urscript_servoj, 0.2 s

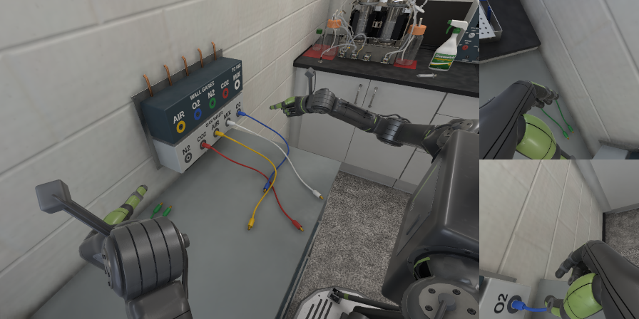R joints 40 48 -28 109 16 -79 146, 613 -335 195, 88 31 -36, 18 -91 -36, 17, tips 15 25 124, 15 69 125, 6 44 74, -10 40 66, -21 39 60. L joints 58 71 -23 110 -111 82 -49, 530 365 342, 69 -62 -37, -37 -74 56, 96, tips 15 12 123, 21 -106 124, 4 -106 125, -13 -107 122, -28 -104 102. Torso joints 418. Base. Camera 191 441 694, 47 -59 -66, -80 -59 -4
servoj([0.6922, 0.8347, -0.4948, 1.9056, 0.2820, -1.3812, 2.5412]) # right
rq_move(210) # right
set_thumb([0.015, 0.025, 0.124]) # right
set_index([0.015, 0.069, 0.125]) # right
set_middle([0.006, 0.044, 0.074]) # right
set_ring([-0.010, 0.040, 0.066]) # right
set_little([-0.021, 0.039, 0.060]) # right
servoj([1.0203, 1.2319, -0.4070, 1.9254, -1.9366, 1.4278, -0.8561]) # left
rq_move(0) # left
set_thumb([0.015, 0.012, 0.123]) # left
set_index([0.021, -0.106, 0.124]) # left
set_middle([0.004, -0.106, 0.125]) # left
set_ring([-0.013, -0.107, 0.122]) # left
set_little([-0.028, -0.104, 0.102]) # left
set_torso([0.418])
set_base([0.000, 0.000, 0.0000])

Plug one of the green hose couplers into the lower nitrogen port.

servoj([0.6914, 0.8356, -0.4942, 1.9017, 0.2825, -1.3788, 2.5404]) # right
rq_move(211) # right
set_middle([0.006, 0.043, 0.074]) # right
servoj([1.0235, 1.2269, -0.4096, 1.9251, -1.9394, 1.4297, -0.8556]) # left
set_base([0.000, 0.000, -0.0002])
